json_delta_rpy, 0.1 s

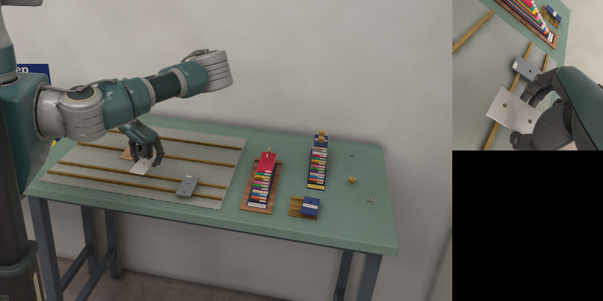R 341 -244 69, 0 -2 -100, -22 -98 2, 43, tips 15 16 124, 23 74 125, 6 74 125, -9 40 64, -22 39 58. Base. Camera -863 -473 768, 88 0 -48, 2 -100 4

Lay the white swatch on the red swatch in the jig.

{"arm": {"position": {"x": 4.1, "y": -21.3, "z": 4.5}, "rotation": {"roll": 0.0, "pitch": 0.2, "yaw": 0.3}, "grip": 0.41}}
